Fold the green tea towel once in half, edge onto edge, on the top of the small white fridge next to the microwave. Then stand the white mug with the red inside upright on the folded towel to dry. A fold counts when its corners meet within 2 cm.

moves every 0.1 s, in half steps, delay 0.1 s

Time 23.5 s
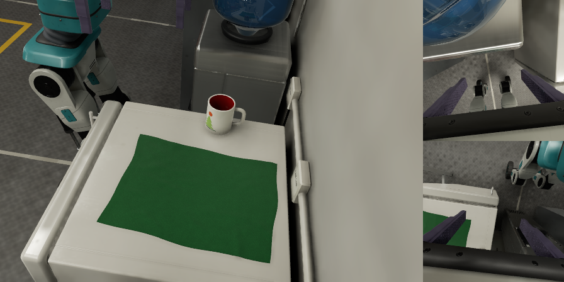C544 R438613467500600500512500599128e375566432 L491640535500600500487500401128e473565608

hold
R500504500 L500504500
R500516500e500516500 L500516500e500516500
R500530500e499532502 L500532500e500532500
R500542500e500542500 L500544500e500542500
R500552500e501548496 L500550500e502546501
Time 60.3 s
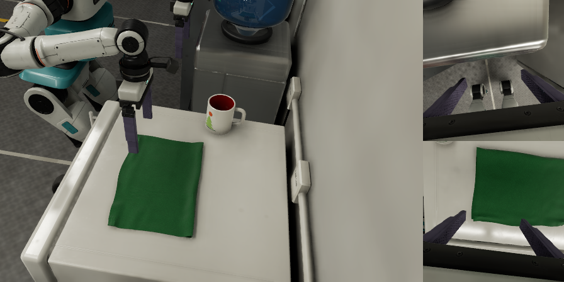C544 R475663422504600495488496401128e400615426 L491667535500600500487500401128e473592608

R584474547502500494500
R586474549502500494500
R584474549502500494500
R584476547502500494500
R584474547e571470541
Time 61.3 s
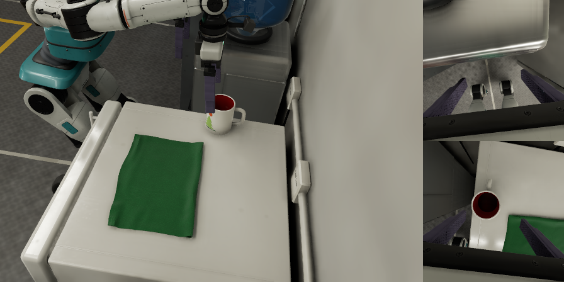C544 R521651448510599498488500401128e441602449 L491667535500600500487500401128e473592608

R535520516499500496500
R517520507
R504510501
hold
R500500500
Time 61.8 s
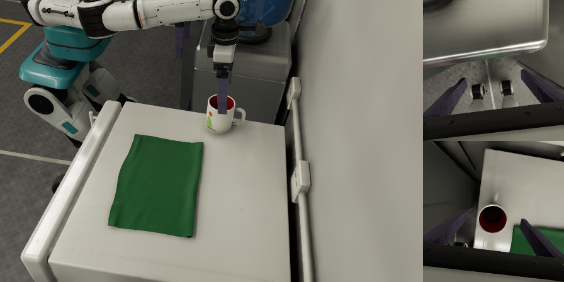C544 R526654450512599498488499401128e444604451 L491667535500600500487500401128e473592608

R500500500
R500502500
R500508500
R500520500
R498538499
R498552499502498501500
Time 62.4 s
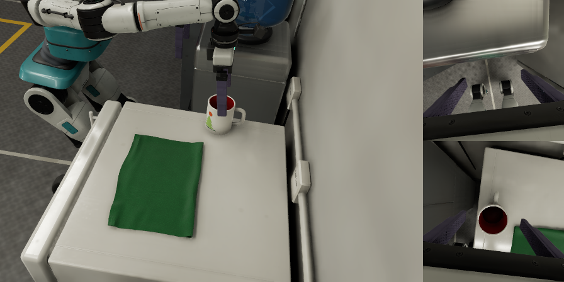C544 R525659450512599498488499401128e444606450 L491667535500600500487500401128e473592608

R500558500
R501556502
R500542500
R498524499
R498512499
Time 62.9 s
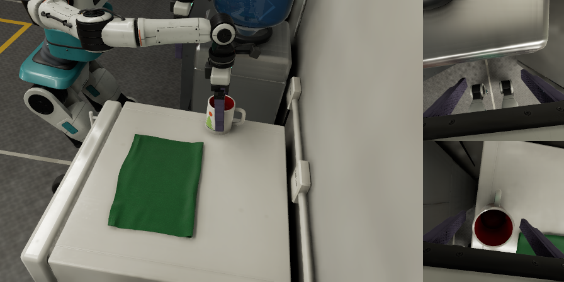C544 R525671451512599499489500401128e443611447 L491667535500600500487500401128e473592608

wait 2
R500498500500500500460
R500498500500500500460
R502500501500500500460
hold
R500500500500500500460
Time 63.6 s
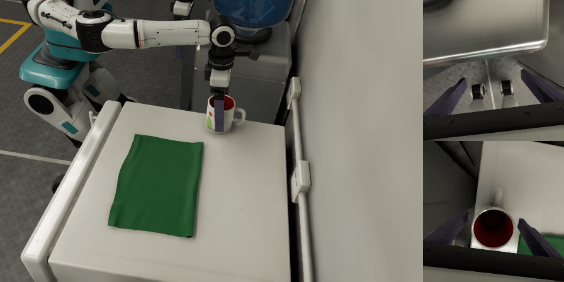C544 R525672451512599499489500401097e443611447 L491667535500600500487500401128e473592608

R500500500500500500460
R500500500500500500460
R500500500500500500460
R500500500500500500490
R500500500500500500490
R500500500500500500490
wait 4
R500490500
R498478499
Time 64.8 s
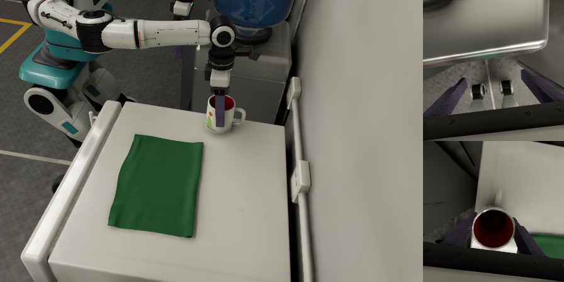C544 R525672450512599499489500401078e443611447 L491667535500600500487500401128e473592608

R495458495
R488446482
R469458456
R453478432
R446492420
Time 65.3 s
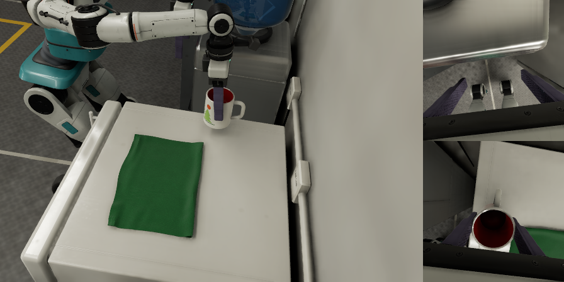C544 R520662443512599499489500401078e437608443 L491667535500600500487500401128e473592608

R446496420
R443498422
R443498422
R444498420e455500475
R446498420
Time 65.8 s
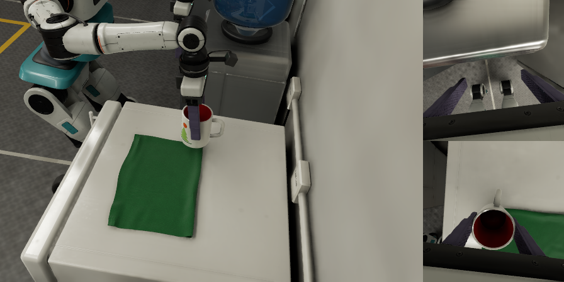C544 R505662421512599499489501401078e423610434 L491667535500600500487500401128e473592608

R446498420
R445498422
R449500429
R459506440
R472520459
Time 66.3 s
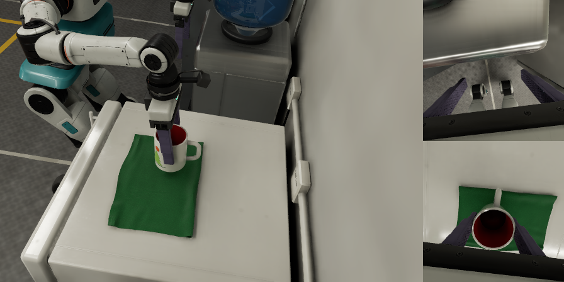C544 R490662400512599499489501401078e415612430 L491667535500600500487500401128e473592608

R486530477
R494530492
R498522499
hold
R500500500
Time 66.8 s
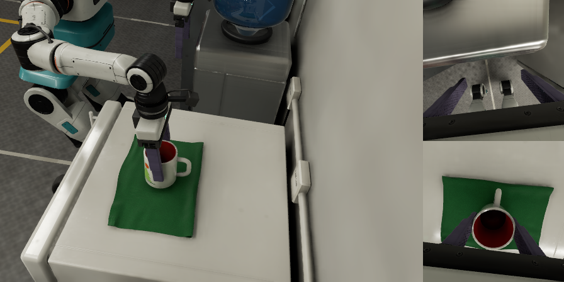C544 R487670395511599499489500401078e413615429 L491667535500600500487500401128e473592608

hold
hold
hold
R499502502
R499506502
R500508500
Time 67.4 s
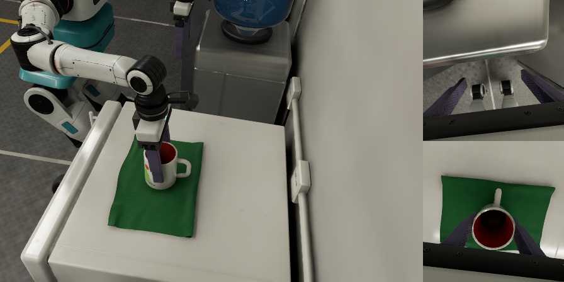C544 R487671395512599499489500401078e413615429 L491667535500600500487500401128e473592608

R500508500
R500506500
R500498500
hold
hold
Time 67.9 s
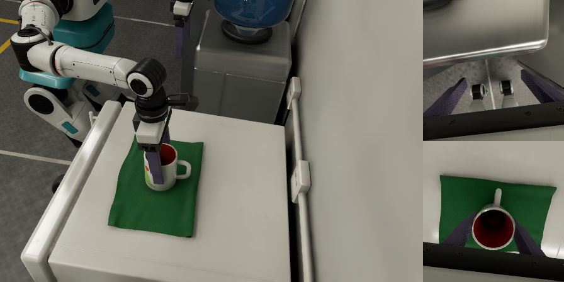C544 R488671395512599499489500401078e413615429 L491667535500600500487500401128e473592608

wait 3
R500500500500500500540
R500500500500500500540
R500500500500500500540
R500500500500500500540
R500500500500500500540
R500500500500500500525
hold
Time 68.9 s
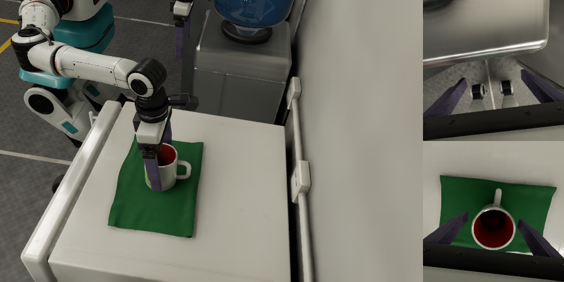C544 R488671395512599499489500401118e413615429 L491667535500600500487500401128e473592608

hold
hold
hold
hold
R498492499
R498480499
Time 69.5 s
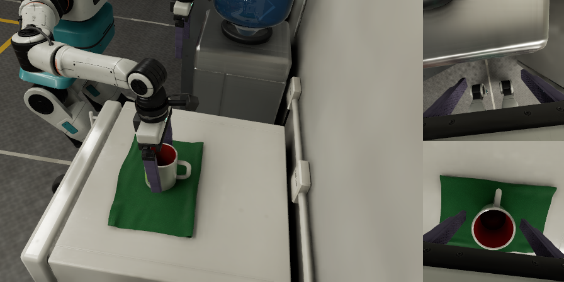C544 R487671395511599499489500401128e413615429 L491667535500600500487500401128e473592608

R500462500
R501442502
R499422504
R496410505
R482414520
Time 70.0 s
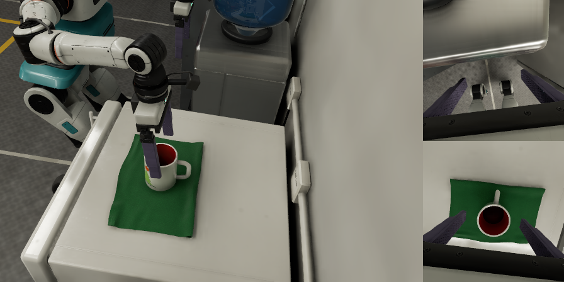C544 R487653396512599499489500401128e416609431 L491667535500600500487500401128e473592608

R464428538
R456448546
R458466546
R467480536
R479488523
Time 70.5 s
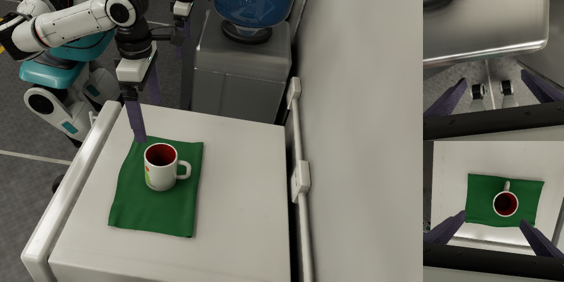C544 R477640407512599498488500401128e406608428 L491667535500600500487500401128e473592608

R490496514
R496500505
hold
hold
hold
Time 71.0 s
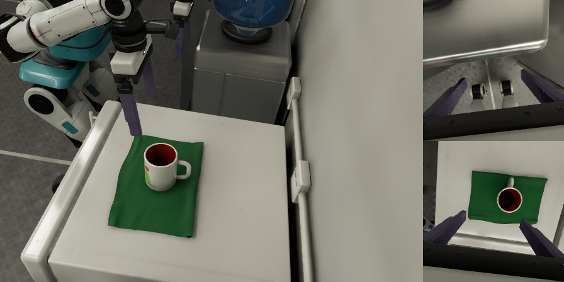C544 R475639408512599499489500401128e405608428 L491667535500600500487500401128e473592608

hold
hold
hold
hold
hold
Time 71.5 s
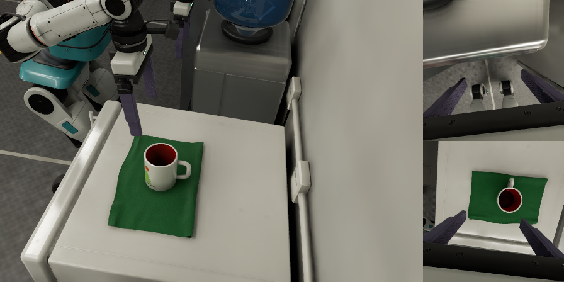C544 R476639408512599499489500401128e405608428 L491667535500600500487500401128e473592608

hold
hold
hold
hold
hold
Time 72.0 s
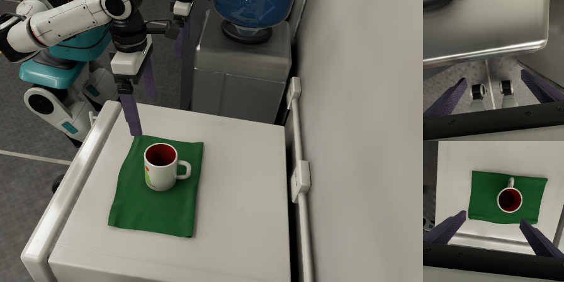C544 R476639408512599499489500401128e405608428 L491667535500600500487500401128e473592608

done
